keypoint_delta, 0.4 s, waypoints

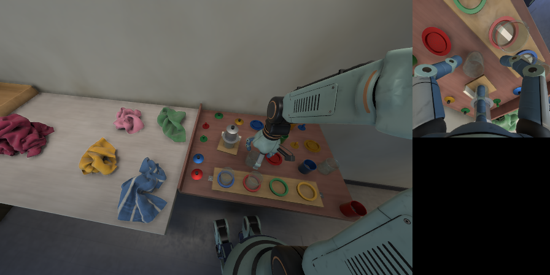R 215 507 280, 0 100 -1, -100 0 -10, 78, tips 0 -47 146, 40 23 146, -41 23 146. Base. Camera 1426, 0 80 60, 100 0 0

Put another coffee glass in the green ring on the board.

R505525528504500502495500502t500500500i501501500m500501500
